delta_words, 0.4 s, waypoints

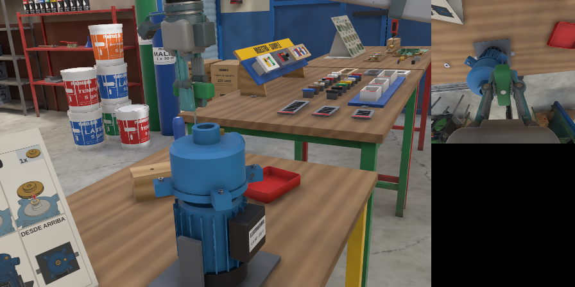R -46 145 685, 3 100 0, 57 -2 82, 20. Base. Camera 451, -2 31 95, 100 5 0

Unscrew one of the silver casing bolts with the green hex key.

R right 2 up 6 away 1 cw 43 close 9 B500500500
